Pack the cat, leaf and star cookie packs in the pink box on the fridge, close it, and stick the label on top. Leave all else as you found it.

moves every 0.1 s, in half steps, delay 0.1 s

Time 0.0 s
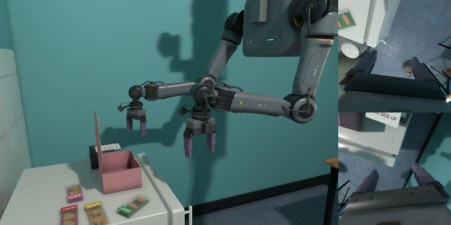C512 R454597560496600496426500568094e546536576 L525585461498600502584500554094e615546469

hold
B500500498
B500500491
B500501482
B500501473
B500501465
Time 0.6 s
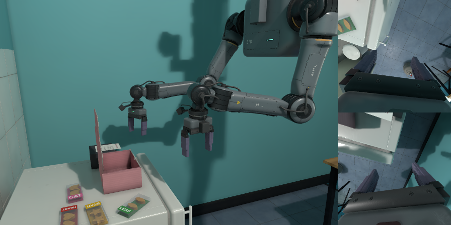C512 R456597566496600496429500570094e547536578 L523585464499600502586500551094e613546469

B500502457
B500502449
B500502442
B500503436
B500503431
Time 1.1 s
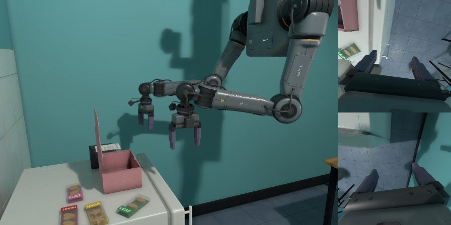C512 R467597599495600497446500584094e559536591 L511585485499600503595500532094e599546471

B500503428
B500503424
B500503421
B500503420
B500503420
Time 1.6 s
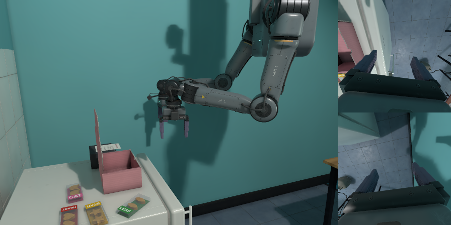C512 R493597638494600498473500596094e580536603 L502585516500600503600500503094e583546477

B500503420
B500503421
B500503424
B500503428
B500503433
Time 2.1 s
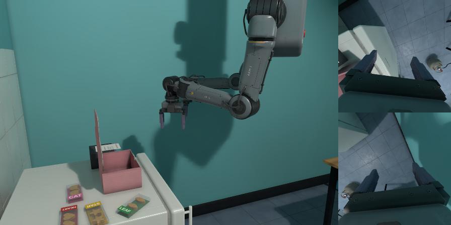C512 R527597666494600500499500600094e598536609 L503585546501600503597500476094e571546485

B500502438
B500502444
B500502450
B499502458
B499501466
